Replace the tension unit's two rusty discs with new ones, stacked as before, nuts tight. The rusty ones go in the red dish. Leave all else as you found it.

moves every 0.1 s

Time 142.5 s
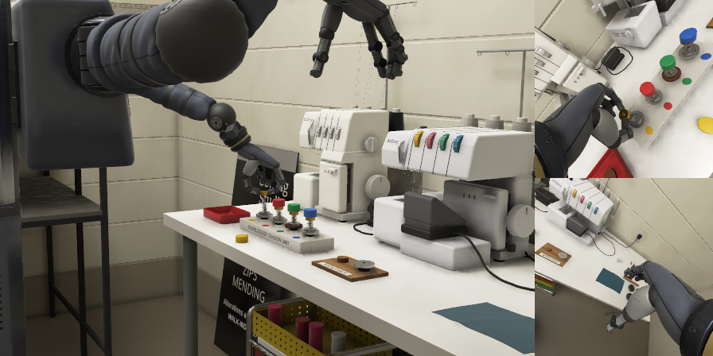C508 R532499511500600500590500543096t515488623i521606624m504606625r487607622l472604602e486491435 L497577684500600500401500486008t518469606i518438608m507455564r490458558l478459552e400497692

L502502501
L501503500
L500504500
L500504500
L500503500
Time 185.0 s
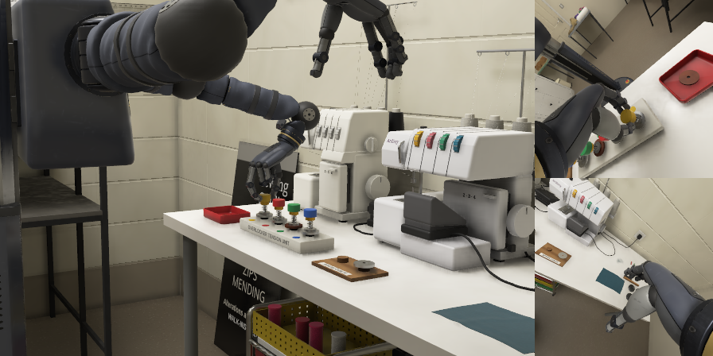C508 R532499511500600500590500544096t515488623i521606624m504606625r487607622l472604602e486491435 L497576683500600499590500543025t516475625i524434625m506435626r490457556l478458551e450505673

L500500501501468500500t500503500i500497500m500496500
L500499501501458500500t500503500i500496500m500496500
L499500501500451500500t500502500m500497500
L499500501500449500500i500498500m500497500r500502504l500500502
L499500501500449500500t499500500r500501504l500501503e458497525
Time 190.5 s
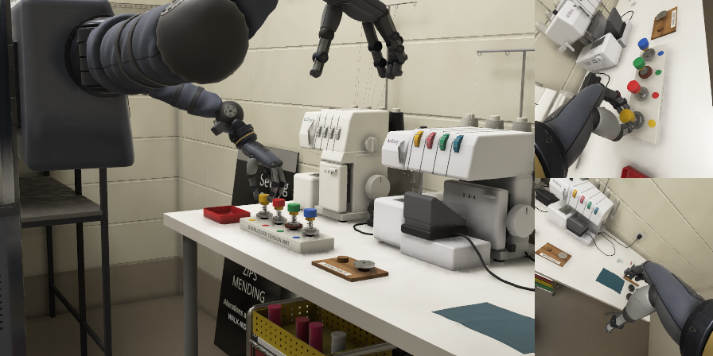C508 R532499511500600500590500544096t515488623i521606624m504606625r487607622l472604602e486491435 L497576683500600500409500543022t516472624i523435625m506435625r490457556l478458551e403497692

L500499499500534500500t499486496i500506498
L501499499500542500500m500505498
L501500499500549500500t499487496e538512492
L500499499499552500500
L500499499499553501500t499486496m500506498
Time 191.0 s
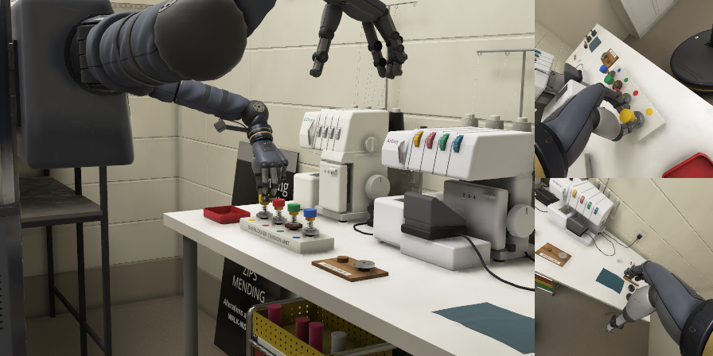C508 R532499511500600500590500543096t515488623i521606624m504606625r487607622l472604602e486491435 L497576683501600500470500595022t516472624i524435625m506435625r490457556l478458551e419504689

L500499499500553501500t499484495i498507498e554505480
L500499498500553501500t500483495i498508498m500507497
L500499498501553501500m500508497
L500499498501553501500e542500475
L499499498501553501500t499483495
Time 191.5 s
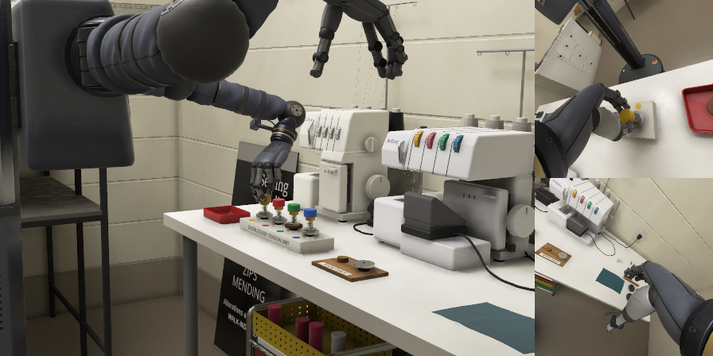C508 R532499511500600500590500544096t515488623i521606624m504606625r487607622l472604602e486491435 L497576683502600500554499584022t516471624i523435625m506435625r490457556l478458551e444506678

L499499499501549502500
L499499499501541502500m500507498e516494489
L499499499501529501500
L499499499500514501500t499484496
Lt499485496m500506498
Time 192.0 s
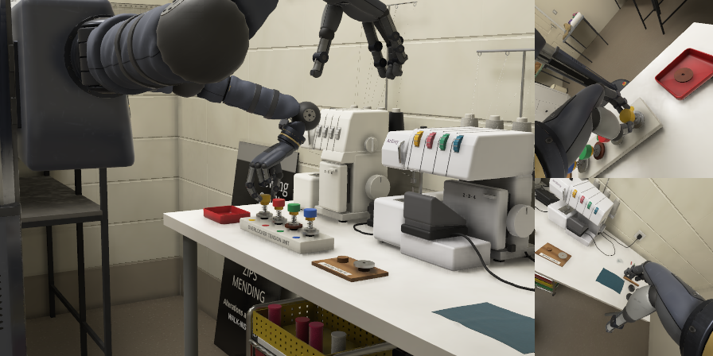C508 R532499511500600500590500544096t515488623i521606624m504606625r487607622l472604602e486491435 L497576683501600499593499537022t516472624i523435625m506435625r490457556l478458551e450503673

Lt499486496i499507498
Lt498487496i499506498
L499499499501499501500t499493498i500503499m500503499
L499499499501497501500t500499500i500501500m500501500
L499499499500490500500t500501500i500499500m500499500
L499499499500479500500t500502500i500497500m500497500
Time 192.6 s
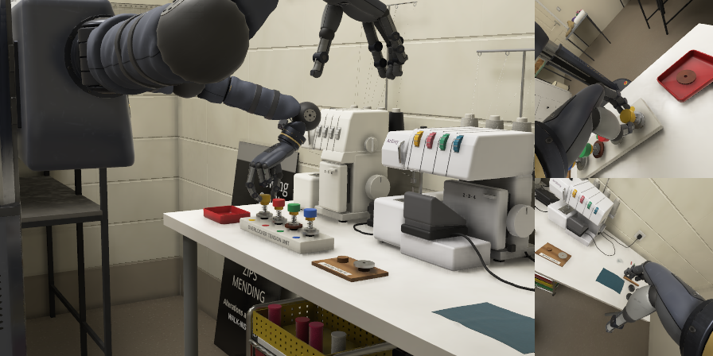C508 R532499511500600500590500543096t515488623i521606624m504606625r487607622l472604602e486491435 L497576683500600500590500543025t516474625i524434625m506434626r490457556l478458551e450504673

L499500500500468500500t500503500i500496500m500496500
L499500501500458500500m500496500e485504512
L499500501500451500500
L500500501500449500500t500501500r500501501l500501501e466499522
L499500500500449500500r500500503l500500503
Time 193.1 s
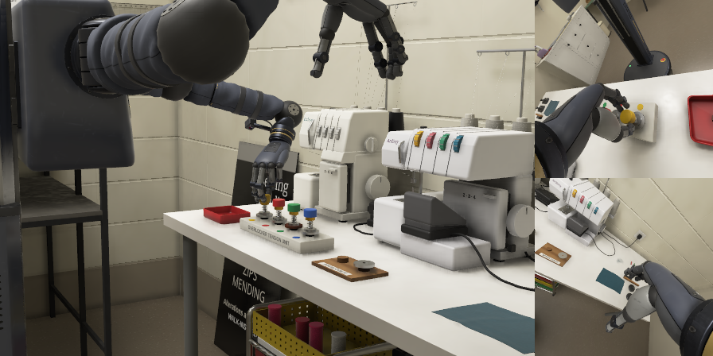C508 R532499511500600500590500543096t515488623i521606624m504606625r487607622l472604602e486491435 L497576683500600500542500591032t516477625i524430625m506430625r490457556l478458551e440506680

L499500500500449499500r500501504l500501504
L499500500500448499500i500499500r500503504l501503504e449494523
L500499500500448499500r500502505l501502504
L500499500500449499500r500500504l501501504
L499500500500450499500r500499503e457489510
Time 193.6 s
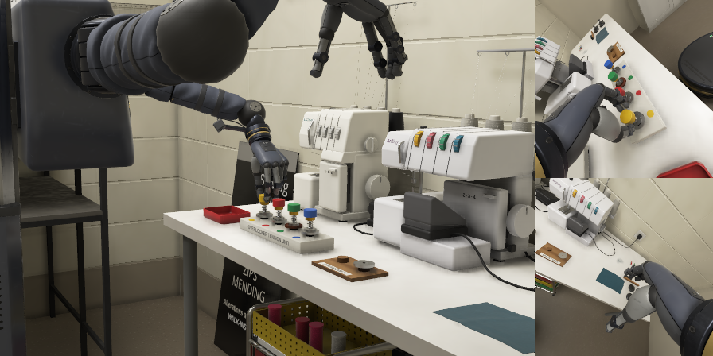C508 R532499511500600500590500544096t515488623i521606624m504606625r487607622l472604602e486491435 L497576683499600500442499582033t516477625i524429625m506429625r490460563l479461558e414503690

L499500499500454499500r500500502
L500500499500462499500l500500501e478484504
Re499499500 L500500499500469499500r500501501
L500500500500472500500
L500499499500473500500r500500501
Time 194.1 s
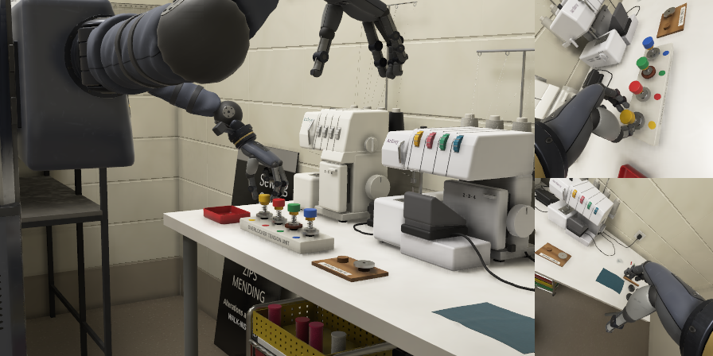C508 R532499511500600500590500544096t515488623i521606624m504606625r487607622l472604602e486491435 L497576683500600500404500526033t516477625i524429625m506429625r490460566l479461560e403494692

L499500499500475500500e495496501
L500500499500476500500
L499501501500475500500
L500500500500472500500
L501500500500467500500
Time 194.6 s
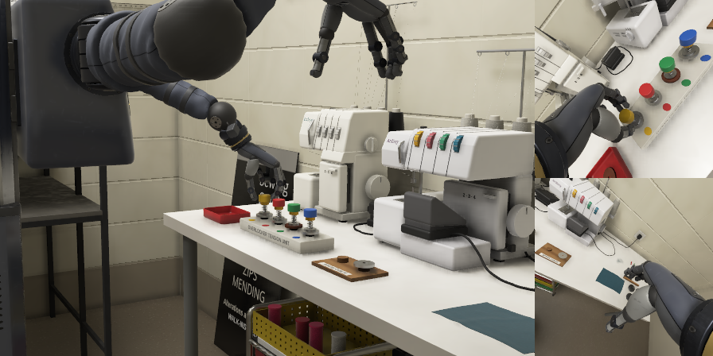C508 R532499511500600500590500543096t515488623i521606624m504606625r487607622l472604602e485491435 L497576683499600500402499479033t516477625i524429625m506429625r490460566l479461560e401494692

L501499500500463499500
L501499501500458499500
L501500501500452500500e532506496
L501500500500449500500
L501499500501448500500
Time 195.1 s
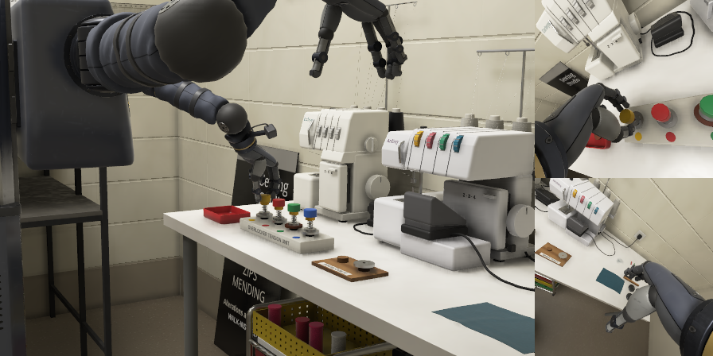C508 R532499511500600500590500544096t515488623i521606624m504606625r487607622l472604602e486491435 L497576683501600500448500415033t516477625i524429625m506429625r490460566l479461560e413498690

L500500500500448501500e546506487
L500501500499449501500
L500500500500454501500
L499501499500463501500
L500500499500477501500
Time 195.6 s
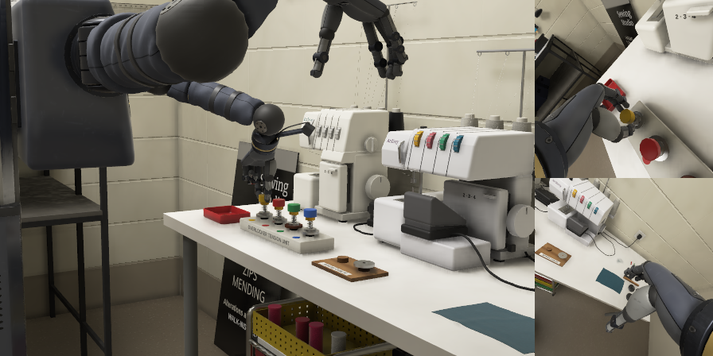C508 R532499511500600500590500544096t515488623i521606624m504606625r487607622l472604602e486491435 L497576683501600500530500405033t516477625i524429625m506429625r490460566l479461560e432503684

hold
L500500500500498500500
hold
L500500500t499498500i500501500m500502500
Lt499494500i500505500m500505500
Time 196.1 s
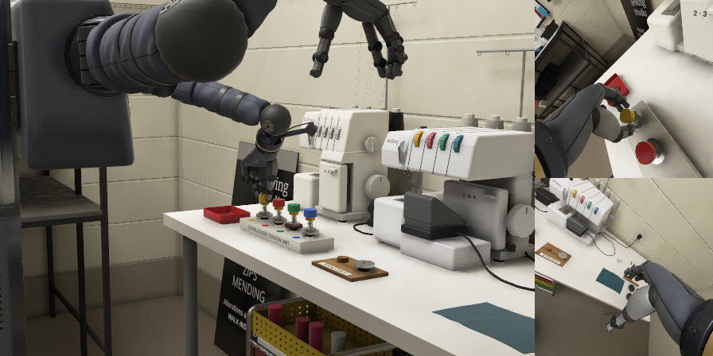C508 R532499511500600500590500544096t515488623i521606624m504606625r487607622l472604602e486491435 L497576683500600500539500408032t515477625i524429625m506430625r490460566l479461560e434504683

Lm500505500
Lt500496500i500505500m500504500
Lt501496499i499501500m500502499
Lt501492498i499502499m500503498r500500498l500499498
Lt501488497i499504499m500505498r500500497l501500497
L500499500500509500500t501489497r500500497l501499497
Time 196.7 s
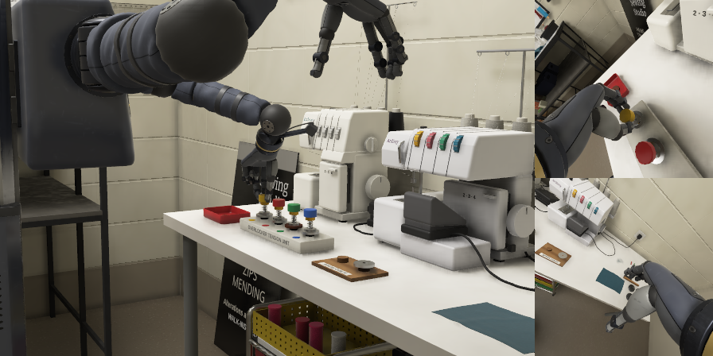C508 R532499511500600500590500543096t515488623i521606624m504606625r487607622l472604602e486491435 L497576683500600500538500408024t515472624i523433625m506434625r490460564l479461558e434504683

L500499500500522500500t501489497i500505499m500506498r500500497l501499497e488490507
L500499501500536500500r500500497
L500499501500546500500i499506498r500500497l500500498
L500499501500550500500i499505499r500500497l500500498
L500499500500551499500e458491512
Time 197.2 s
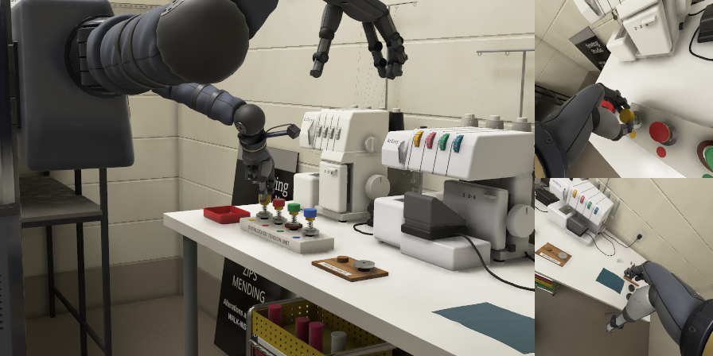C508 R532499511500600500590500544096t515488623i521606624m504606625r487607622l472604602e486491435 L497576683499600500472500404023t515472624i524434625m506434625r490460560l479460554e420500689

L500499500500552499500t500488497r500499497l500499498
L500499500500552500500
L500499500500548500500e470493504
Re501500500 L501500499499542500500r499499499l500499498e481488502
L500500499499538500500
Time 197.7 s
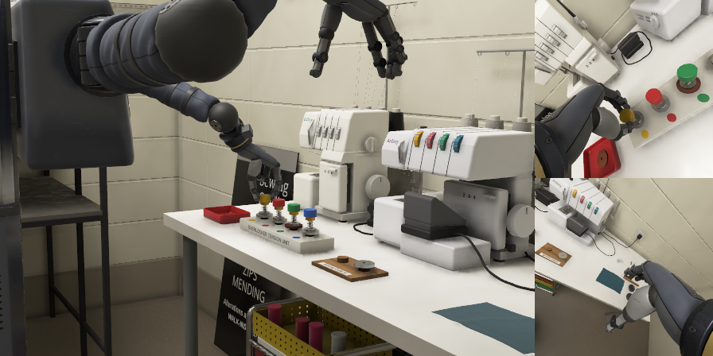C508 R532499511500600500590500544096t515488623i521606624m504606625r487607622l472604602e486491435 L497576683499600500407499462023t515472624i524434625m506434625r490459557l478459552e403495692

Re500500501 L500499499500533499500e496488500
L501499499500528499500t500489497r500499499
L501499499500525500500
L501499499500524500500e501505500
Re502501501 L501499499500526500500e498518500
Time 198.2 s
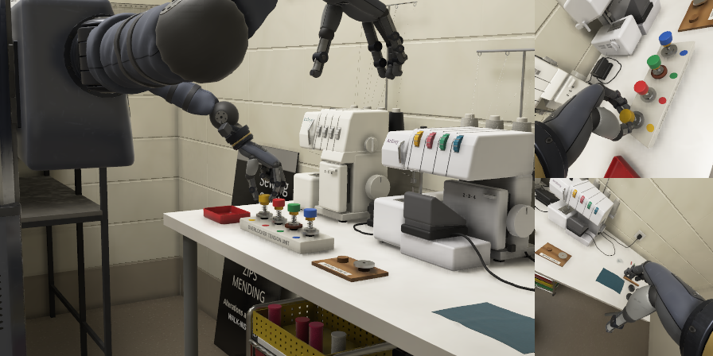C508 R532499511500600500590500544096t515488623i521606624m504606625r487607622l472604602e486492435 L497576683499600500401499513023t515472624i524435625m506435625r490457556l478458550e403492692

L500499499500528500500
L500499499500530499500
L500499499499533499500
L500499498499539500500
L500499498500546500500t497492498i500503499m500502500
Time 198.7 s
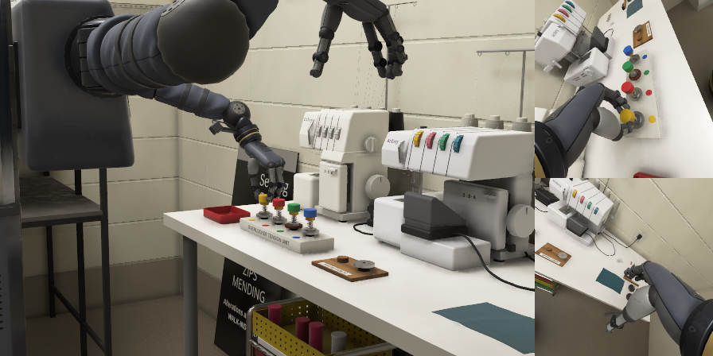C508 R532499511500600500590500544096t515488623i521606624m504606625r487607622l472604602e486492435 L497576683500600500420500560022t516472624i523434625m506435625r490457556l478458550e408501691

L500499498500551500500t497491498
L500499498500553500500t497489497i500504498m500503499e552507486
L500499499501553500500t497488497m500505498
L501499499501553500500i500502500
L502499499501553501500t495489497e551502474
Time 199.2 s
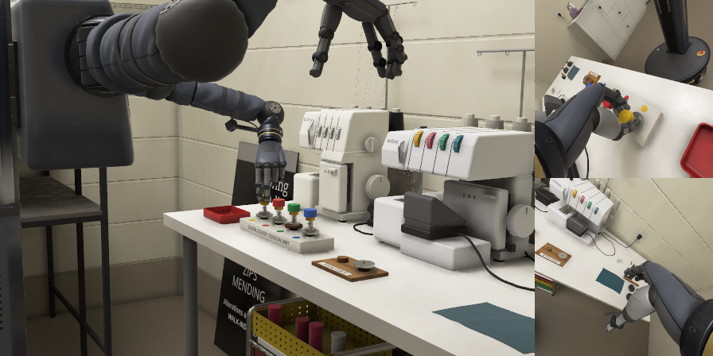C508 R532499511500600500590500544096t515488623i521606624m504606625r487607622l472604602e486491435 L497576683501600500510500599022t518472624i524435624m506435625r490457556l478458550e432506684

L502499499501553501500t493489497
L501499498501553500500
L501499498501552500500e528493481
L500499499501545501500
L499498500502535501500t495490497i499502499m501501499
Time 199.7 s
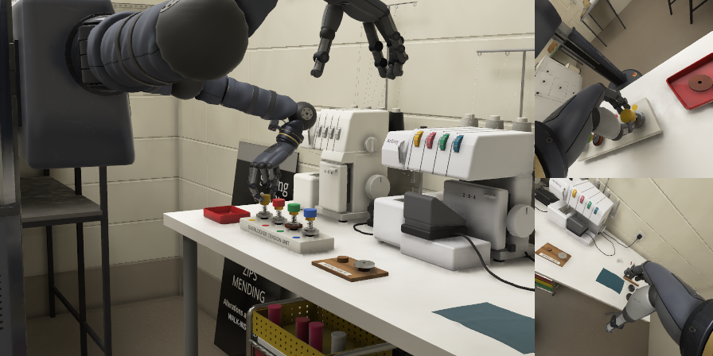C508 R533499511500600500590500543096t515488623i521606624m504606625r487607622l472604602e485491435 L497576683501600499585500552023t517472625i524434625m506436625r490457556l478458550e450505673

L499499499502520501500t495492498m501501500
Lt499493498l500500501
Lt500492498r500500501
Lt501491498i500504499
Lt501493498i500503499r500499500
Lt500498500i500501500r500500499
Lt500501500i500499500m500499500
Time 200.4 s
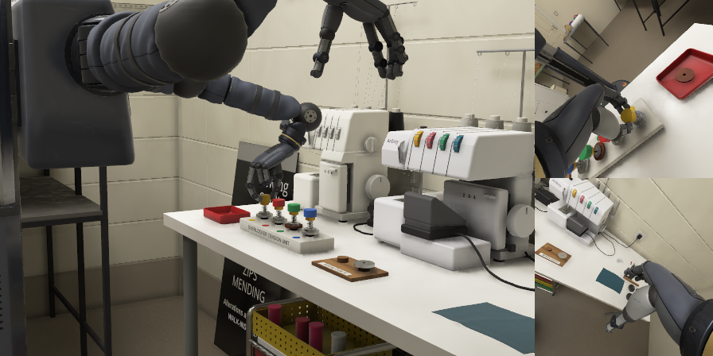C508 R532499511500600500590500543096t515488623i521606624m504606625r487607622l472604602e485491435 L497576682500600500593500537023t513472624i524434625m507436625r490457556l478458551e451504672

Lt500502500i500497500m500497500
Lt500503500i500496500m500496500
Lt500503500i500495500m500495500
Lt501504500m500494500r500500503l501502502
Lt502503500r500501504l500501503
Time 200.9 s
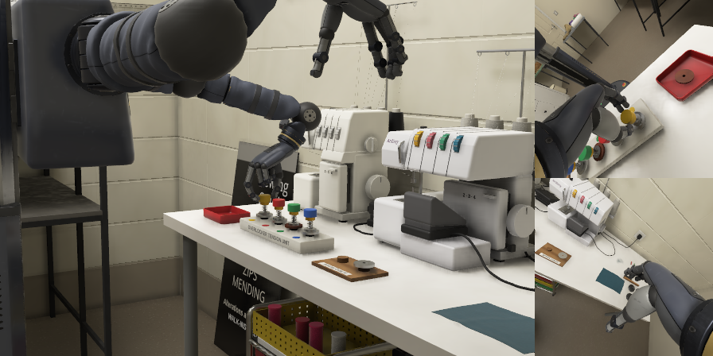C508 R532499511500600500590500544096t515488623i521606624m504606625r487607622l472604602e485491435 L497576683500600500593500537032t513477625i524429625m507431625r490458556l478458551e451504673

Lr500502507l501502505
Lr500500504l500501503
L500499500r500500504
L500496500r500500502l500500502
L500492500r500500502
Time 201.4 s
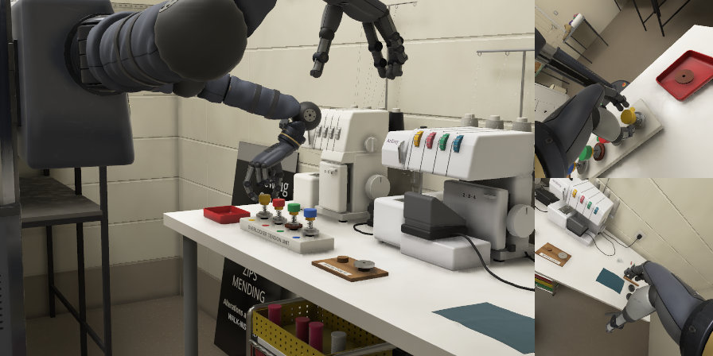C508 R532499511500600500590500544096t515488623i521606624m504606625r487607622l472604602e485491435 L497575683500600500593500537037t514479625i524428625m507427625r490459564l478460557e450503673

L501487499r500500502
L503483495l501500502
L508485486r500501501
L513491477
L519496468e515497486
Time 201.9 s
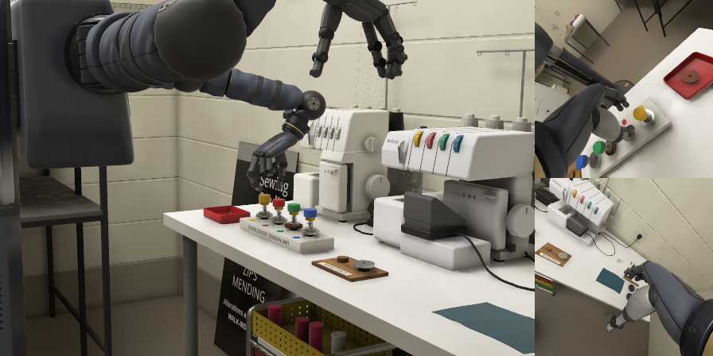C508 R532499511500600500590500543096t515488623i521606624m504606625r487607622l472604602e485491435 L500569677500600500593500537037t514479625i524428625m507427625r490460566l479461559e452501672

L522499462
L522499462
L520500465
L517501471
L513501476
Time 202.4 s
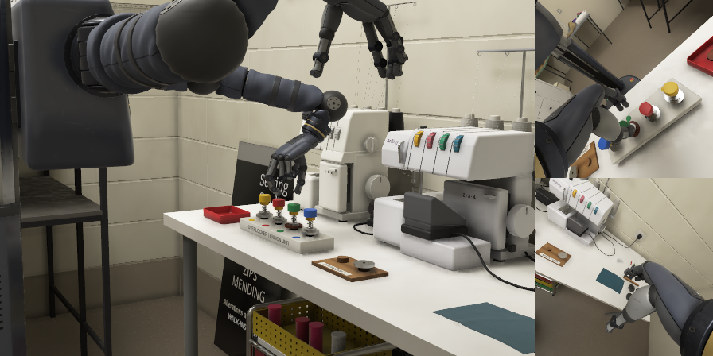C508 R532499511500600500590500544096t515488623i521606624m504606625r487607622l472604602e486491435 L511568660500600500593500537037t514479625i524428625m507427625r490460566l479460559e462502662

L509502483
L506503489
L503503494
L502502498
hold
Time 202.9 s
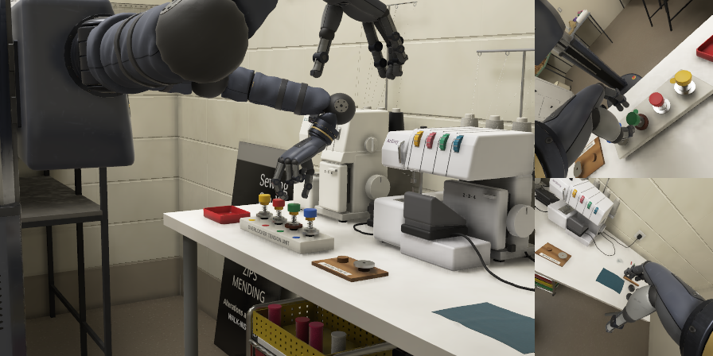C508 R532499511500600500590500544096t515488623i521606624m504606625r487607622l472604602e486491435 L515570653500600500593500537037t514479625i524428625m507427625r490460566l479460559e465503657

L500501500
hold
hold
hold
L499504500
L499508500
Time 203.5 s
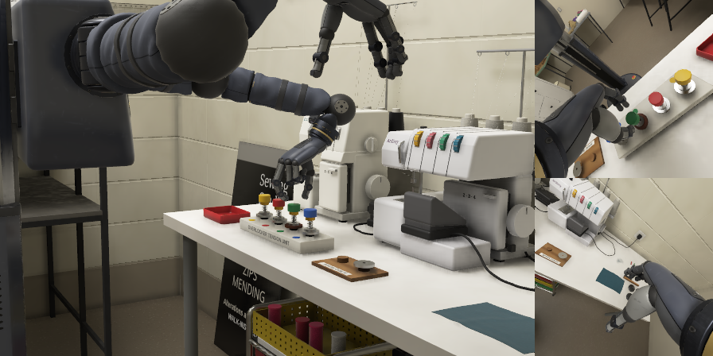C508 R532499511500600500590500544096t515488623i521606624m504606625r487607622l472604602e486491435 L515570653500600500593500537037t514479625i524428625m507427625r490460566l479460559e465504657

L500512500e502503496
L501513500
L500510500
L499506500
hold
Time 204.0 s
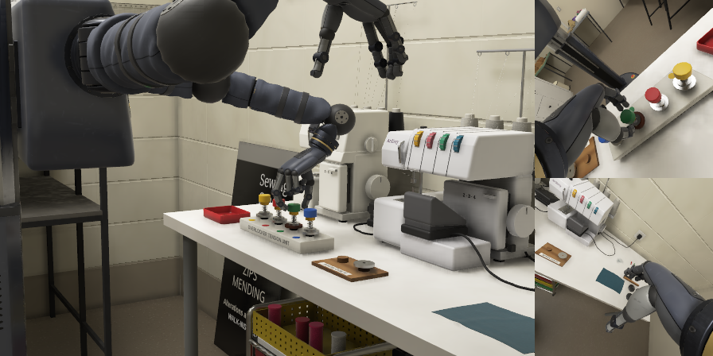C508 R532499511500600500590500543096t515488623i521606624m504606625r487607622l472604602e486491435 L515576653500600500593500537037t514479625i524428625m507427625r490460566l479460559e466506655

hold
hold
hold
Lt501494500i500504500m500505500
L500500500
Lt500495500i500504500m500505500
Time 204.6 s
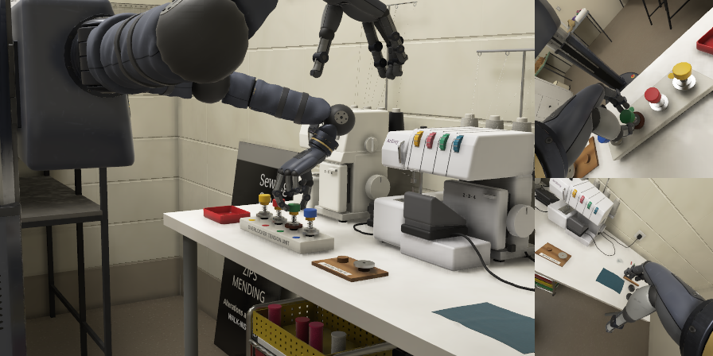C508 R532499511500600500590500544096t515488623i521606624m504606625r487607622l472604602e486491435 L515576653500600500593500537028t515474625i524431625m507432625r490460566l479460559e466506656

Lt500496500i500504500m500504500
Lt500496499i500501500m499502500
Lt501483495i499506498m499507497r500500498l500500498
Lt502475491i498510497m499511495r500500497
Lt502477492r500500497l501500497
L499499500500494500500t503476491i499510497r500500497
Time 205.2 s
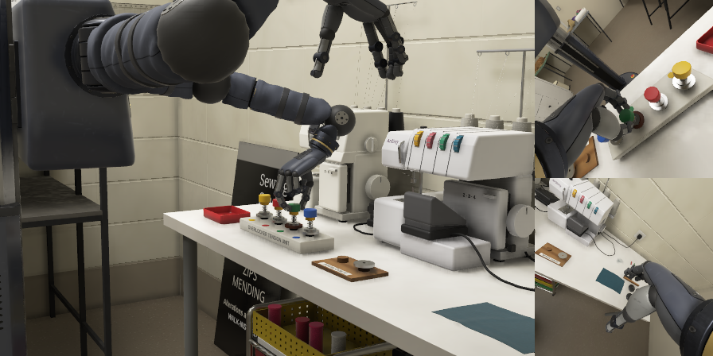C508 R532499511500600500590500543096t515488623i521606624m504606625r487607622l472604602e486491435 L515576653500600500593500537021t515471624i523434625m506435624r490460563l479460557e466506655

L499499499500481500500t503475491i499511497m500511496r500500497l501500498
L499499499499467500500r500500497l500500498
L499499500499456499500t503477492i498510497m500510496r500500497l500500498e479501528
L499499500500450499500t503479493i498508498m500509497l500500498
L499499499500448500500t503482494i498507498m500507497r500499497l500499498
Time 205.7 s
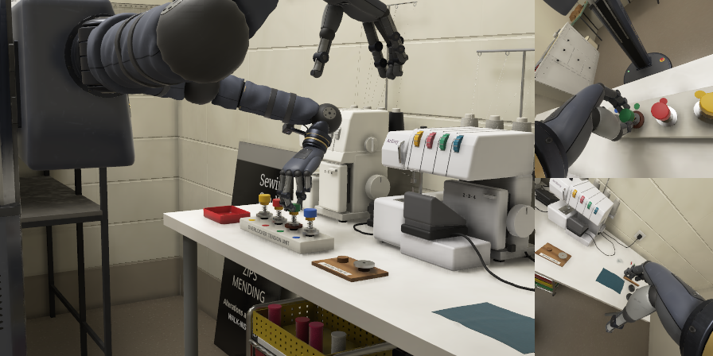C508 R532499511500600500590500544096t515488623i521606624m504606625r487607622l472604602e486491435 L515576653500600501561499579021t514470624i524434625m506435625r490460559l479460554e457507666

L499499499499447500500t503484495l500499498e457499539
L500499499499447499500t502485495i499506498m500506497
L500499499499447499500m500505498r499499499l500499499
L500499499499447499500t502484495m500506498l500499499e455491527
L500499499499451499500t502479493i499509498m499509497r499499499
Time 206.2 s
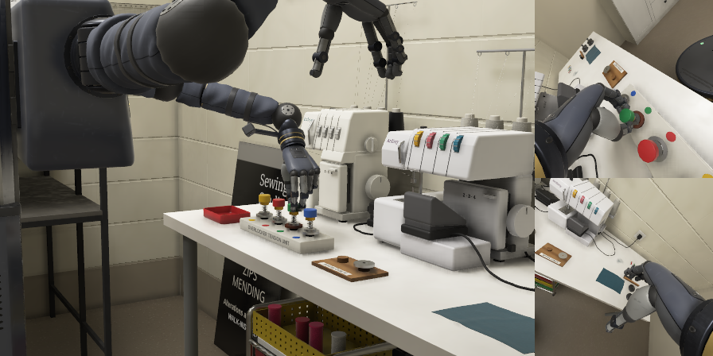C508 R532499511500600500590500544096t515488623i521606624m504606625r487607622l472604602e486491435 L515576653500600501460499592022t515471624i524434624m506435624r490459557l478459551e434505683

L500498499499457499500t503475491i498511497m499510496r500498499e473480514
L501499499500461500500e485473508
L501499499500467500500t504474491i498512497m500512496
L501499499500474499500t503475491m500511496e500476500
L502499500500478500500t503476492i499510497m500510496e506473497
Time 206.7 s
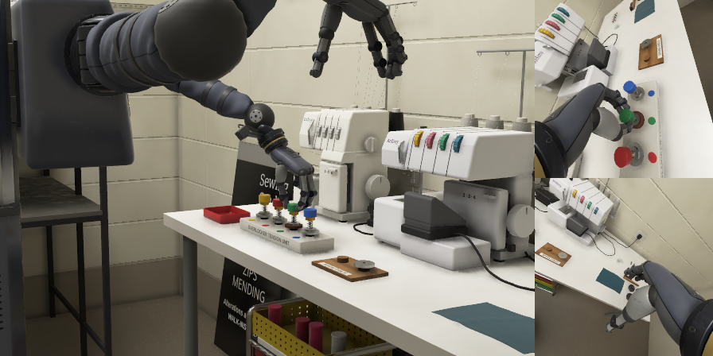C508 R532499511500600500590500543096t515488623i521606624m504606625r487607622l472604602e486491435 L515576653500600500412500548021t514471624i523435625m506436625r490457556l478458551e426493687

L501499500500480500500t503479494i499508498m500508497e511472494
L501499500500480500500t503483495i499507498m500507498
L501499499500478500500t503485496i499505499m500505498
L501500499500474500500t503487497i499504499m500505498
L501500500500471500500t503489497m500504498
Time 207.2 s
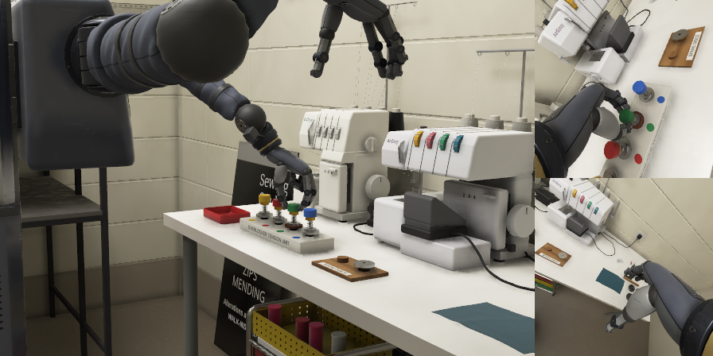C508 R532499511500600500590500544096t515488623i521606624m504606625r487607622l472604602e486491435 L514576653500600499400500509022t513471624i524435625m506435625r490457556l478458551e428488686

L501499500501468500500t504490498i499503499e503516500
L502499500501460500500
L502499500501452500500t504488497i499506499m500506498e524513490
L502499501501448500500t504485496i499507498m500507498
L502499501501447500500e537509480
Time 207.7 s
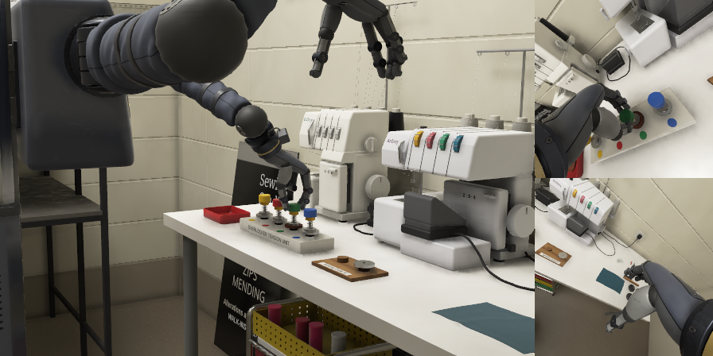C508 R532499511500600500590500544096t515488623i521606624m504606625r487607622l472604602e486491435 L515576653500600499422500438022t514471624i523434625m506435625r490457556l478458551e436496683

L502499501501447501500
L502499501501447501500t503486496i499506498m500505498
L501499501501447501500e534514473
L501499501501448501500t503487496i500505499
L501499501501455501500
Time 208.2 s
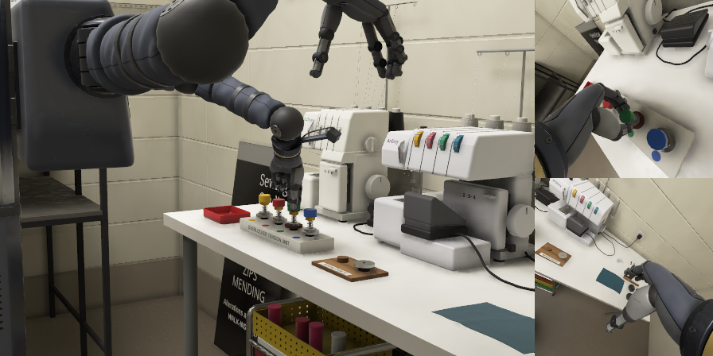C508 R532499511500600500590500543096t515488623i521606624m504606625r487607622l472604602e486492435 L515576653501600500506500400022t514472624i523435625m506435625r490457556l478458551e453503670

L500499501500465501500t503485496i499505499
L500499501500480501500
hold
hold
L500499501500502500500t503489497m500505498
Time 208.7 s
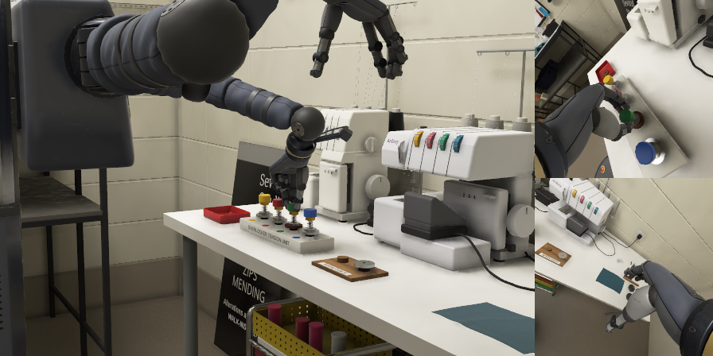C508 R532499511500600500590500544096t515488623i521606624m504606625r487607622l472604602e486492435 L515576653500600500538500407022t514471624i523434625m506435625r490457556l478458551e457506666

L500499501500507500500t501496499i500502499m500502499e498495503
L500499501500516501500t500501500i500499500m500499500
L500499501500527501500t499502500i500498500m500498500
L500499501500538501500t499503500i500497500m500497500e483487518
L499500500500547500500i500497500m500497500
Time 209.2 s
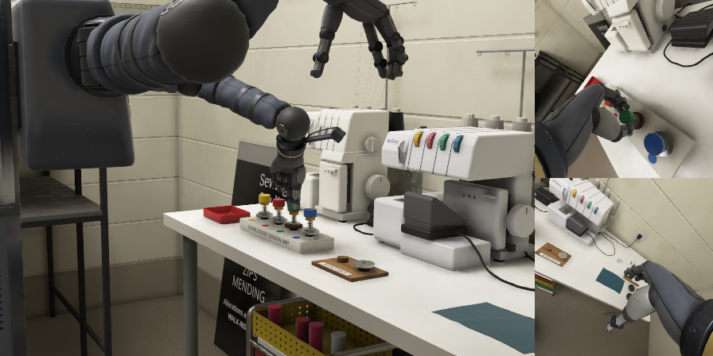C508 R532499511500600500590500544096t515488623i521606624m504606625r487607622l472604602e486491435 L515576653500600500508500400027t514474624i523433625m506433625r490457556l478458551e452502671

L499500500500551500500t500502500i500498500
L499500500500551500500e466487525
L499500501500551500500m500499500r500501502l500501501
L500500500500551500500t501501500r500502506l500502505e464488521
L500500500500551500500i500499500r500501504l500501504
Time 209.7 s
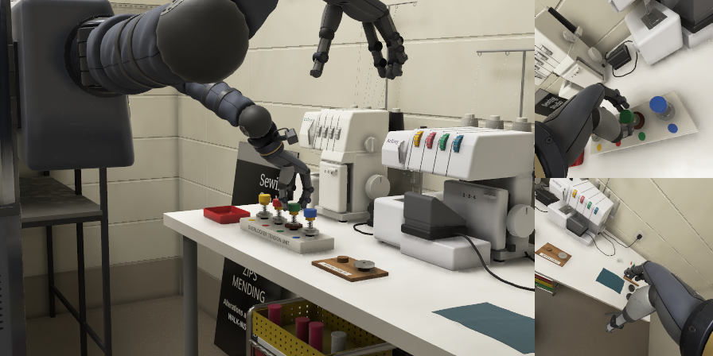C508 R532499511500600500590500544096t515488623i521606624m504606625r487607622l472604602e486491435 L515576653500600500418500443032t514477624i523430625m506430625r490458558l478460553e435495683

L500500501500550500500r500503504l500501503e473486512
L500500502499541500500r500502504l501502503
L500499501499532500500l501501503
L500500500499528500500e505478496
L501500501500526500500r500500502l500500502
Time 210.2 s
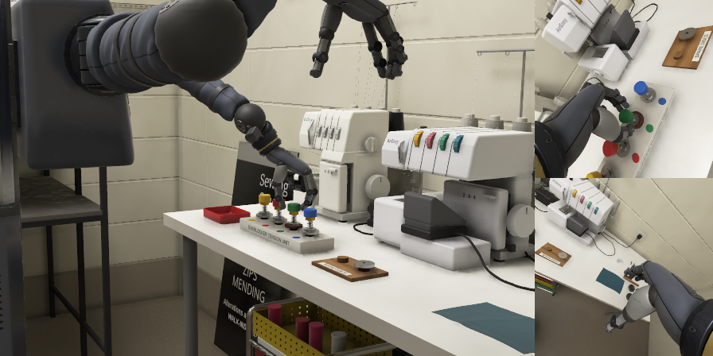C508 R532499511500600500590500543096t515488623i521606624m504606625r487607622l472604602e486491435 L514576652499600500401499512033t515477624i523429625m506430625r490461564l479461558e429487686

L502499502500522499500r500499502e506488496
L501499501500519499500l500500501
L500500501500519500500e492524506
L499500500500519500500
Re500500501 L499501500500519500500e490533505
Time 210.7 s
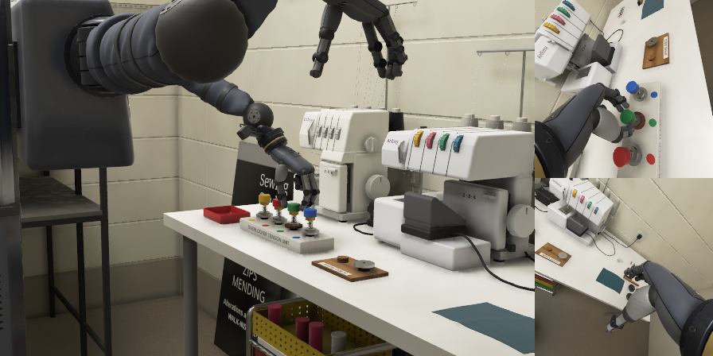C508 R532499511500600500590500544096t515488623i521606624m504606625r487607622l472604602e486491435 L515576653500600500412500547033t515477624i523429625m506430625r490460566l478461559e428491686

L500500500500526500500e496538501
L499500500500535500500e505539496
L499500500500541500500
L500501500500547500500
L501499500500550499500
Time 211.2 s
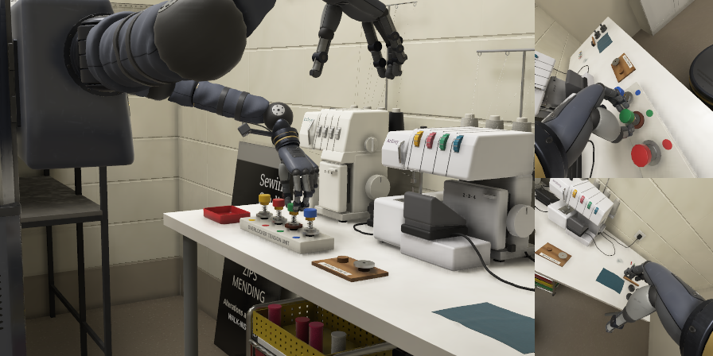C508 R532499511500600500590500543096t515488623i521606624m504606625r487607622l472604602e485491435 L515576653500600500459500591033t515477624i523429625m506430625r490460566l478461559e433507683

L501500499500552500500e544504473
L500500500501552500500
L500499500501552500500
L500499500501552500500e543495462
L500500500501552500500
